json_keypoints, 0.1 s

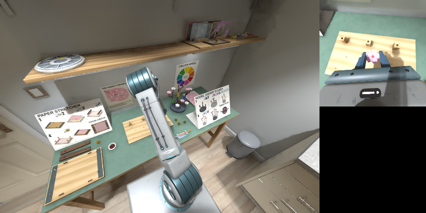R 587 -50 120, 63 18 -75, 27 -96 -1, 37. Camera -1 116 812, 66 -29 -69, -41 -91 0
{"arm": {"points": [511.2, -71.8, 210.6, 579.3, -22.3, 120.5, 594.9, -77.2, 120.2]}}

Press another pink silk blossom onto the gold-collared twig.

{"arm": {"points": [516.5, -121.0, 240.5, 588.5, -80.5, 150.3, 598.6, -126.7, 150.1]}}
